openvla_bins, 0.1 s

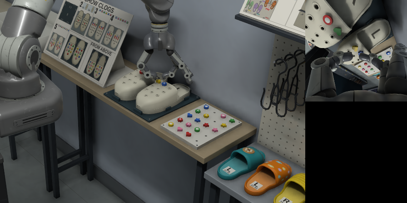R 25 -85 1842, 1 93 36, 100 -2 2, 15, tips 0 -21 157, 30 113 167, 0 18 159, -30 105 171. Camera 941, 4 -86 -50

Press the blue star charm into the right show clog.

136 135 119 132 107 116 32 128 128 128 128 129 127 128 128 128 128 131 126
